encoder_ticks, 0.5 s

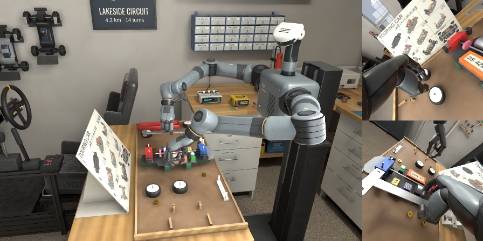R joints 80 55 -76 95 110 -52 -30, 597 -42 122, 0 -2 -100, 18 98 -2, 6, tips 17 29 108, 25 59 109, 6 45 64, -14 43 57. L joints 66 86 -76 123 54 -55 67, 590 248 135, 0 0 -100, -100 0 0, 16, tips 17 -31 124, 25 -63 125, 6 -63 124, -13 -40 67. Torso joints 659. Base. Camera 670 1166 737, -10 -91 -41, -99 10 1
2961,2672,1181,3129,3298,1457,1702,6,17,29,108,25,59,109,6,45,64,-14,43,57,2804,3025,1189,3446,2667,1422,2810,16,17,-31,124,25,-63,125,6,-63,124,-13,-40,67,659,0,0,2048

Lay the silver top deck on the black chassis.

3017,2542,1162,3097,3251,1462,1802,0,18,38,105,24,51,105,6,45,64,-13,43,57,2808,3026,1191,3447,2672,1418,2808,16,17,-31,124,25,-63,125,6,-63,124,-13,-40,67,657,0,0,2048
